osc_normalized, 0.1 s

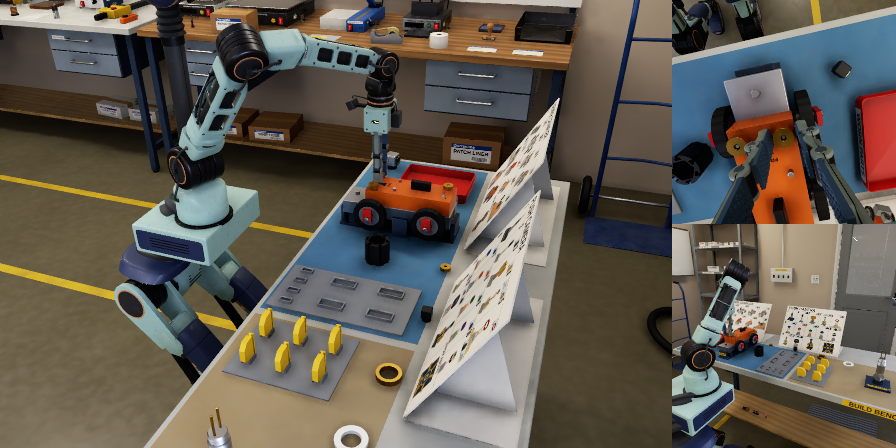R 433 222 138, 0 0 -100, -6 100 0, 31. Base. Camera 883 -1155 848, -33 79 -51, 93 37 -3

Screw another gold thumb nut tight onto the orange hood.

[0.000, 0.000, 0.000, 0.001, -0.001, 0.342, 0.55, 0.000, 0.000, 0.000]
